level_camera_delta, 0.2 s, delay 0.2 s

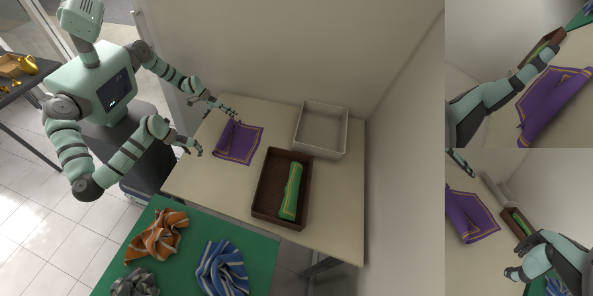R -164 687 509, 14 99 -2, 97 -14 -18, 31, tips 13 17 105, 17 61 105, 3 61 105. L -58 735 769, 23 97 -11, -88 25 41, 81, tips 103 -15 34, 22 -120 82, 4 -129 86. Base. Camera 838, -5 79 61, 100 7 0

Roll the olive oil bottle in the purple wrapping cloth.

R500500500i500500500m500499500 L494523495495499497500t499515492i500498497m500500500
